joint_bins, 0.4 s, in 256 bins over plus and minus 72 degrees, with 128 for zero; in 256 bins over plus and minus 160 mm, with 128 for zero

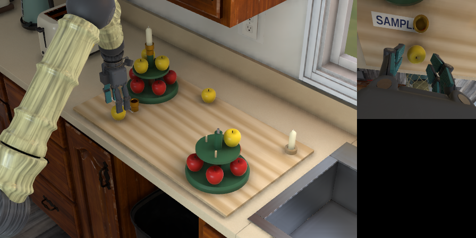R joints 135 2 27 95 -28 -47 60, 770 -12 992, 0 0 -100, -38 -92 0, 64. Torso joints 636. Camera -480 -1105 2112, 67 45 -59, 54 -84 -2

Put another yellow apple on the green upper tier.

125 126 126 129 127 133 128 147 128
